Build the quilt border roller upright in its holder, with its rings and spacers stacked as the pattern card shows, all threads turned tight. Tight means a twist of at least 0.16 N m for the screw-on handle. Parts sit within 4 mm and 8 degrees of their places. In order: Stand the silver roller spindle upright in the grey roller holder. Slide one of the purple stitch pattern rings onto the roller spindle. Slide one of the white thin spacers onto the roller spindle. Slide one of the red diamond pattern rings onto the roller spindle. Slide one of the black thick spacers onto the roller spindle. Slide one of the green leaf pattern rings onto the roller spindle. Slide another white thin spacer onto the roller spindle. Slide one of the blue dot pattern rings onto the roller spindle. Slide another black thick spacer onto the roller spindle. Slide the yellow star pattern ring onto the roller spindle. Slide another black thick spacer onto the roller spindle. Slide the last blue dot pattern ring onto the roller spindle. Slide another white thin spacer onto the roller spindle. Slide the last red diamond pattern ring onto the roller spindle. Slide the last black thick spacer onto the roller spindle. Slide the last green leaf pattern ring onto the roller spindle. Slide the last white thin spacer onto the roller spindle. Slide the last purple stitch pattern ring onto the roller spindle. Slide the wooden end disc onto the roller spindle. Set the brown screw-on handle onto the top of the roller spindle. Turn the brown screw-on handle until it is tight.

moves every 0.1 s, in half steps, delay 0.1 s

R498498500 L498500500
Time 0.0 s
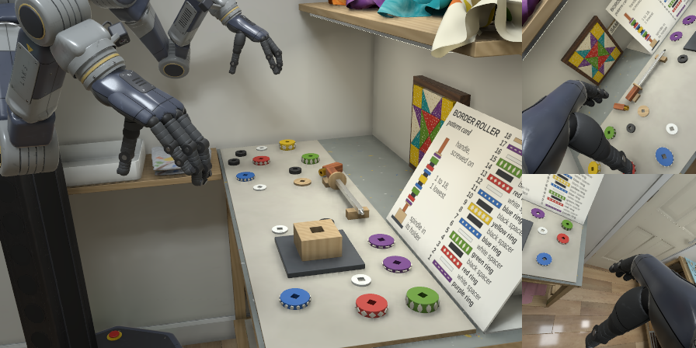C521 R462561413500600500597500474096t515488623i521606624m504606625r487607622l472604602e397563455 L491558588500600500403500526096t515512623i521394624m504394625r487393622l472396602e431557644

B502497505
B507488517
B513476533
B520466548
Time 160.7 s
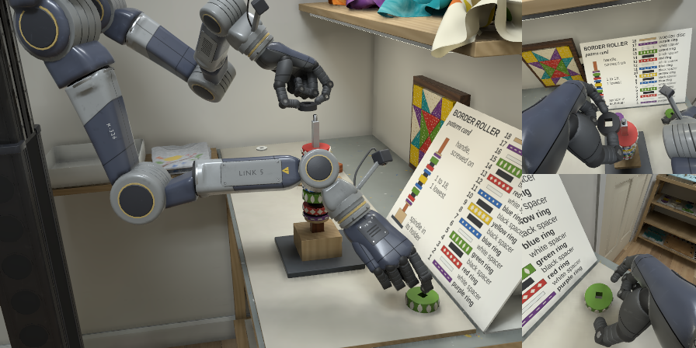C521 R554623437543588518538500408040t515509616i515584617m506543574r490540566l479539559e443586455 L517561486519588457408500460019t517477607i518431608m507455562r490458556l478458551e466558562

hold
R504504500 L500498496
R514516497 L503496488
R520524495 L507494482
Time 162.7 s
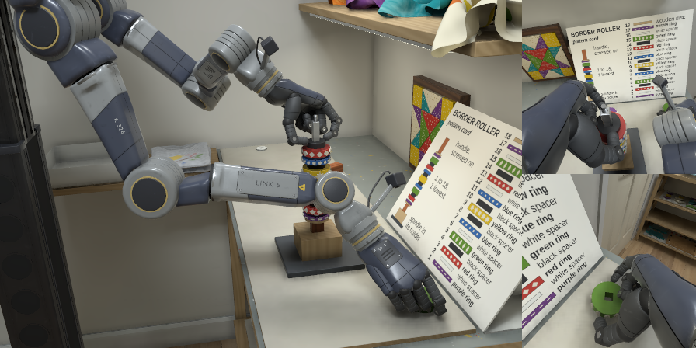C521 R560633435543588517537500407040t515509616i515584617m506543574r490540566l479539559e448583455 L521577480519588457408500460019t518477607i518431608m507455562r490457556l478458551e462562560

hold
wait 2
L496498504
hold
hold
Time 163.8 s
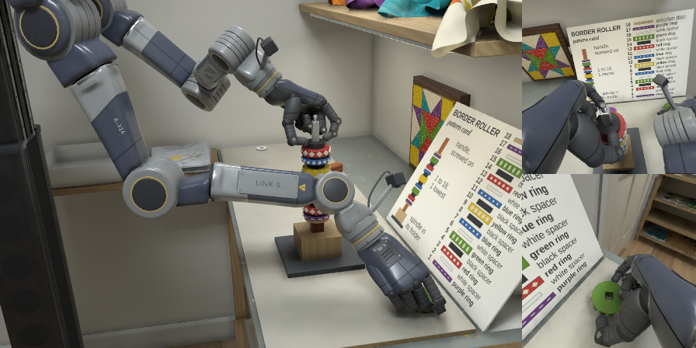C521 R560633435543588517537500407035t515512611i515581611m506543574r490540566l479539559e448583455 L520577480519588457408500460019t518477607i517431608m507455562r490457556l478458551e462562561

Rt500501502i500498501 Lt499504500i500497500
Rt499503503i500496502m500500498r500500498l500500499 Lt499505500i500496500
Rt499505502i500493501m500500497r500500497l500500497 Lt499504500i499494500m500501504r500501502l501502502
Rm500500497l501500497 Lm500502507r500502506l501502503
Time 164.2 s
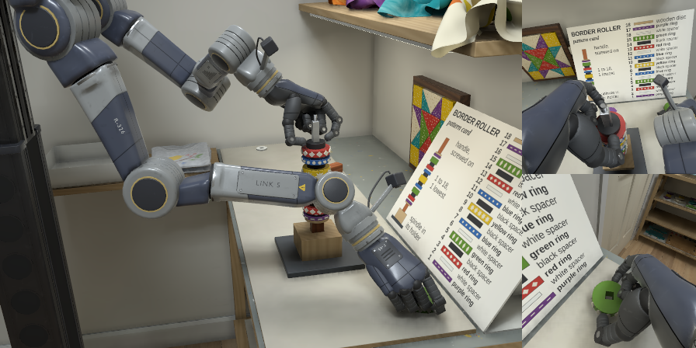C521 R560633435543588517537500407033t515514611i515580611m506544573r490540564l479539558e448583455 L521577480519588457408500460027t517483607i517426608m507455563r490458557l478459552e462562561

Rt501506499m500500497r500500497 Lm500501508r500501505l500502506
Rm500500497r500500497l501501498 Lm500500506r500501503
Rm500500497l500500498 Lm500500505r500500502l500500503
Rm500500497r499500497l500500498 L498498502r500500502l501500502
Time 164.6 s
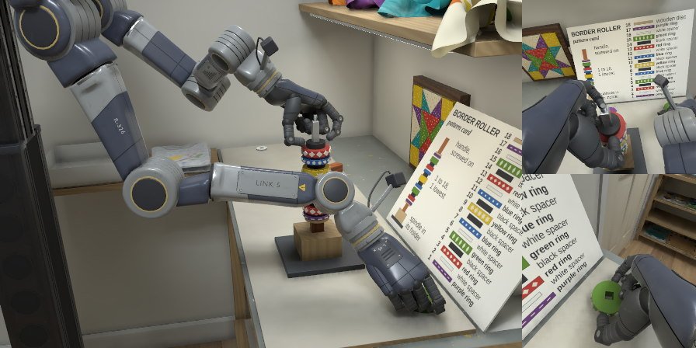C521 R560633435543588517537500407033t515514611i515579611m506544569r491540561l479540555e448583455 L521577480519588457408500460029t517483607i517423608m507456572r490459562l478461557e462562561

Rm500500497l500500498 L498496504r500500502
Rm500500497r500501497l500501498 L493492514i499500500r500500502l501500502
L485490531r500500502l500500501
R494480504500496500500m500501497r500501498l500501498 L477492555500496500500
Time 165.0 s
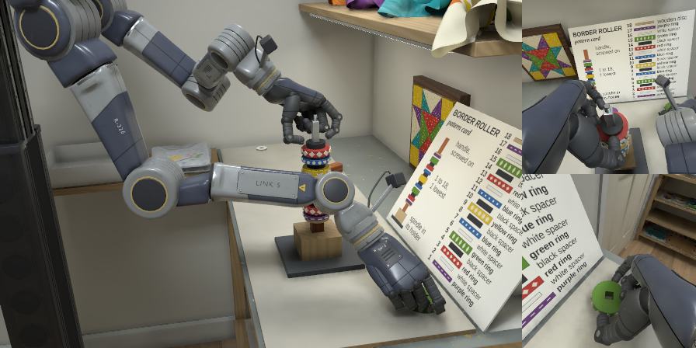C521 R560633435543588517537500407033t515514611i515579611m506544565r490541558l479541553e448583455 L519576483519588457408500460029t517483607i516423608m507457574r490459565l479461560e461564563

R488458509500492498500e488506491 L471494573500494500500r500501501e478526549
R477438517500484496500 L472506589500486500500e468530554
R465428526502474494500t500506499r500502499l500501499 L476522597500478500500e456538552
R459424532502468490500 L479530599500474500500e448540546
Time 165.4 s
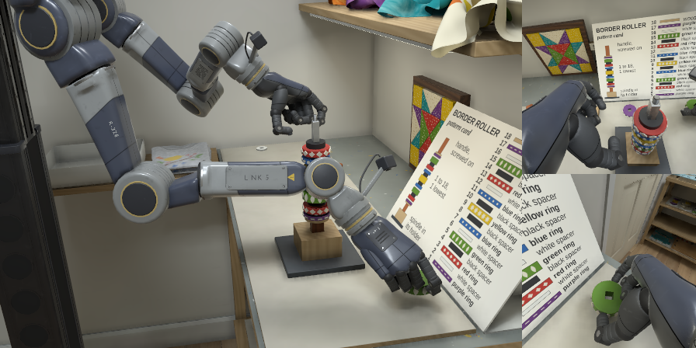C521 R556621438543587523548499412033t515514611i515579611m506545563r490542556l478541551e441586454 L515577502523588459413500451029t517483607i516423608m507457574r490460566l478461560e454571574

R457426532499466486500 L479532601500472500500e442540543
R456426534499468484500 L481532601500472500500e436538537
R456426534499468486500 L481532601502472500500e431536531
R456426534497466488500 L481532601502472500500e427534525
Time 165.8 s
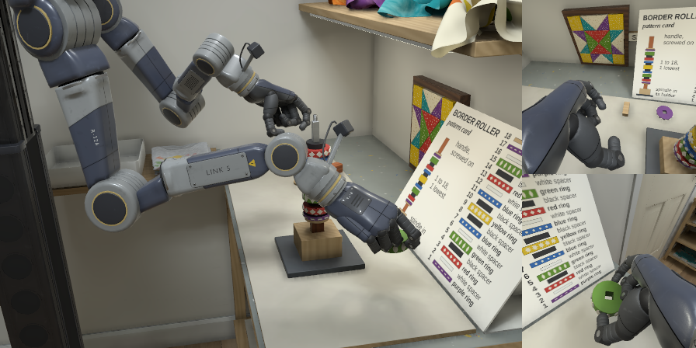C521 R547605446545583533568492427033t515514611i515579611m506545563r490543556l478542551e430589455 L511584524532588464425500434029t516483607i516423608m507457574r490460566l478461560e439579582

R454424536496466490500 L481532601500472502500e423532518
R454422538496466496500 L481532599500472502500e420530508
R454420538496464502500 L481532599502472500500e418526496
R456422538494464508500 L483532599502472500500e415524484
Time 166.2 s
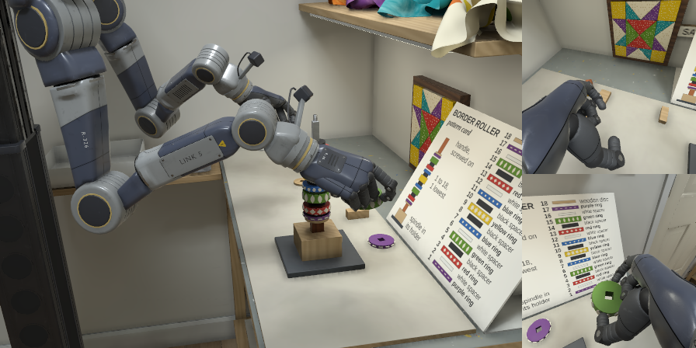C521 R536588454539582541584487447033t515514611i515579611m506545563r490543556l478542551e427590455 L507592546538588472440500420029t516483607i516423608m507457574r490460566l478461560e421586584

R458424538495466512500 L483532599500472500500e419520470
R460426538497468514500 L481532599500472500500
R462426540497468516500 L481532599502470500500
R462426542497468514500 L481530599502470500500
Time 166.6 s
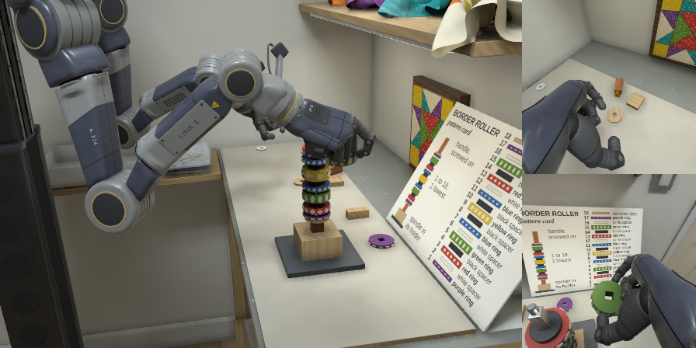C521 R527572463520587545595494469033t515514611i515579611m506545563r490543556l478542551e438587449 L504599568543588480459500409029t516483607i516423608m507457574r490460566l478461560e404590574

R462428544497468512500 L481532599502472500500
R468440540498474508500 L481532599500472500500
R475456531500480506500 L481532599500472500500
R487474519 L483532599502472500500
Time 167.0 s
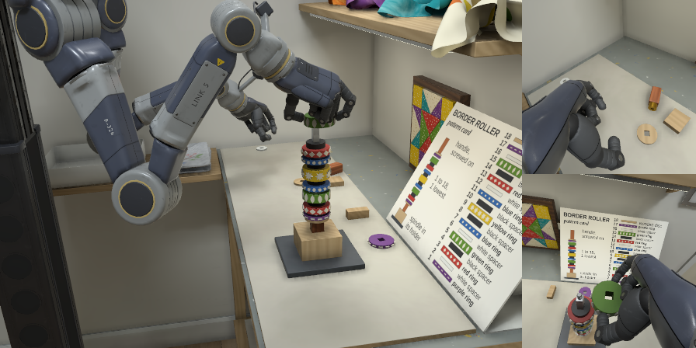C521 R520561471507588546599499487033t515514611i515579611m506545563r490543556l478542551e447582445 L501605587545588488476499403029t516483607i516423608m507457574r490460566l478461560e398590566

R494490508500496502500 L483532599502472500500
L481530601500472500500
L481530599500472498500
L483530599500472500500
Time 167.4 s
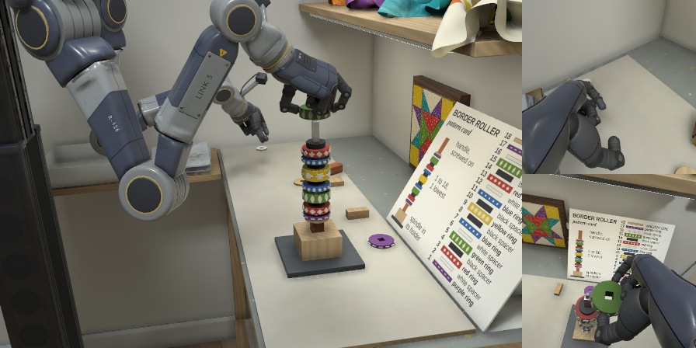C521 R519559473504588546600500490033t515514611i515579611m506545563r490543556l478542551e451580444 L497613612547588499499500400029t516483607i516423608m507457574r490460566l478461560e399590566

L483530599500472500500
L483530599502472500500e516498549
L483530599502472500500e517494555
L482530597500472500500e519492557
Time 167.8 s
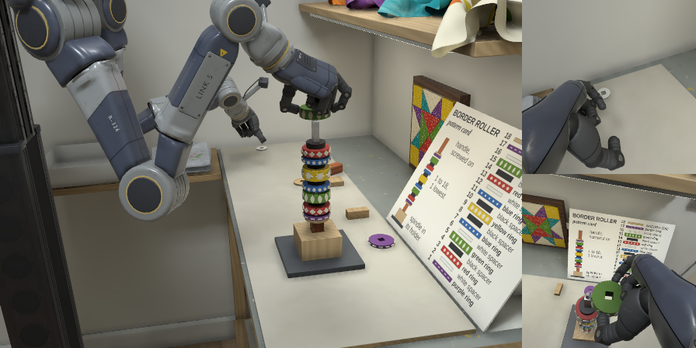C521 R519559473504588546600500490033t515514611i515579611m506545563r490543556l478542551e451580444 L494619631546588508518500402029t516483607i516423608m507457574r490460566l478461560e402590573

L484528593500472500500e521490555
L486524577502478500500e518490547
R498498498 L489516557500484500500
R498498498 L491508530500490500500
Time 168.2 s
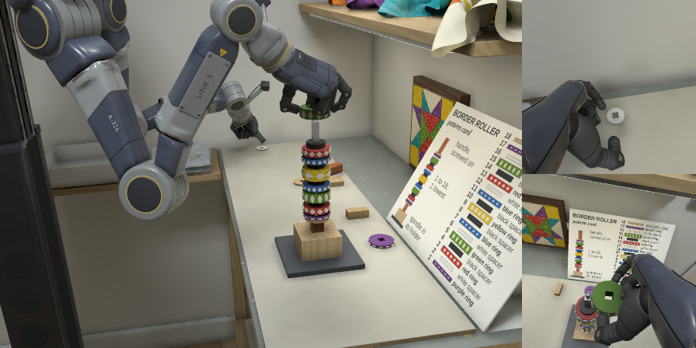C521 R519559473504588546600500490033t515514611i515579611m506545563r490543556l478542551e451580444 L491626652544588517536500407029t516483607i516423608m507457574r490460566l478461560e406588586

hold
L498498500
hold
hold
L498500498
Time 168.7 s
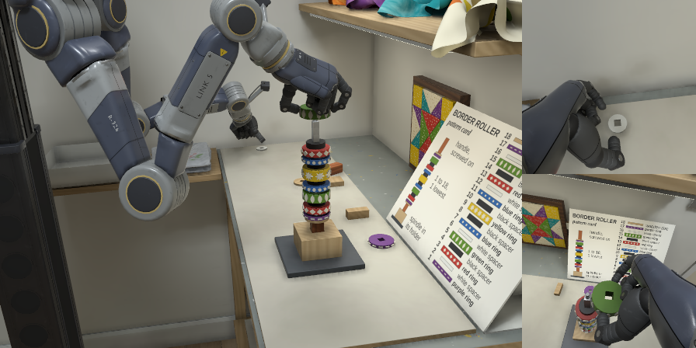C521 R519559473504588546600500490033t515514611i515579611m506545563r490543556l478542551e451580444 L491626653543588518538500407029t516483607i516423608m507457574r490460566l478461560e407588587

hold
L500502496
hold
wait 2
R499498512 L502510508t499499500i500501500
